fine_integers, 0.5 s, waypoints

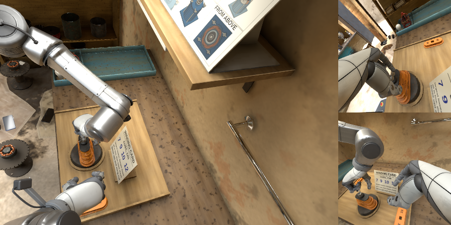R 472 -93 1060, 20 62 -76, 95 -31 -1, 19, tips 15 26 134, 16 76 135, 6 47 80, -11 43 71. L 571 78 956, -1 0 -100, 13 -99 -1, 27, tips 14 -22 134, 15 -82 135, 7 -48 80, -11 -43 72. Camera 409 -359 1674, 51 39 -76, 75 -64 18
47239,-9315,106018,-21161,-15255,-7814,1913,1452,2607,13432,1623,7597,13523,650,4684,8006,-1069,4312,7128,57140,7790,95601,-31295,-2056,106,2683,1388,-2196,13396,1548,-8237,13526,712,-4760,7965,-1078,-4305,7151

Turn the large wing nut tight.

47191,-9426,106040,-21151,-15261,-7819,1885,1437,2617,13433,1574,7617,13510,641,4708,8042,-1072,4335,7098,53694,4881,95540,-31312,-2765,-22,2509,1389,-2225,13391,1617,-7913,13536,709,-4757,7972,-1080,-4304,7161
